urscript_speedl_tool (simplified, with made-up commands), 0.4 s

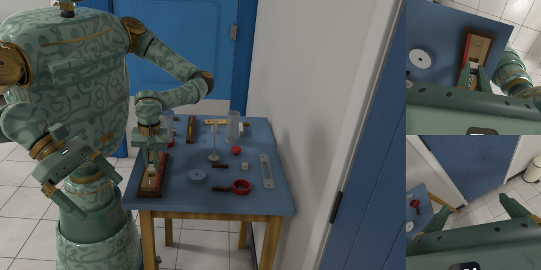R -194 450 514, 72 63 -28, -36 0 -93, 110. L -147 632 884, 0 100 -1, -100 0 2, 16. Base. Camera 717, 2 51 86, 100 -3 0

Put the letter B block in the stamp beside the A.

right: speedl(in_tool([0.000, 0.000, 0.000, 0.00, 0.00, 0.00]), a=5)
right: rq_move(0)
left: speedl(in_tool([0.002, 0.002, 0.035, 0.00, 0.00, 0.00]), a=5)
left: rq_move(255)
set_base([0.000, 0.000, 0.000])
